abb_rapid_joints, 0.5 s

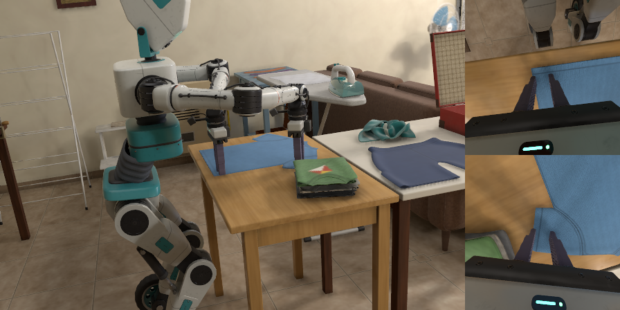R joints 86 39 -94 83 88 -83 77, 530 -228 15, 0 0 -100, 55 84 0, 34. L joints 91 -18 -101 93 91 -79 110, 253 -154 14, 0 0 -100, 1 100 0, 30. Torso joints 283. Base. Camera -39 -1706 582, 20 93 -31, 97 -24 -9
T_ROB_R: MoveAbsJ [86.4,39.0,-94.5,82.8,88.0,-83.0,77.1], vmax, fine, tool0;
T_ROB_R: g_MoveTo 33.6;
T_ROB_L: MoveAbsJ [91.1,-17.8,-100.6,93.2,90.5,-79.2,110.4], vmax, fine, tool0;
T_ROB_L: g_MoveTo 30.2;
Set_torso [283.0];
Set_base [0.0,0.0,0.0];

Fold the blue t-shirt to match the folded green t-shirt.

T_ROB_R: MoveAbsJ [86.2,38.2,-94.5,82.0,87.8,-82.9,77.1], vmax, fine, tool0;
T_ROB_R: g_MoveTo 18.7;
T_ROB_L: MoveAbsJ [91.1,-17.0,-100.8,94.5,90.0,-78.7,111.0], vmax, fine, tool0;
T_ROB_L: g_MoveTo 16.3;
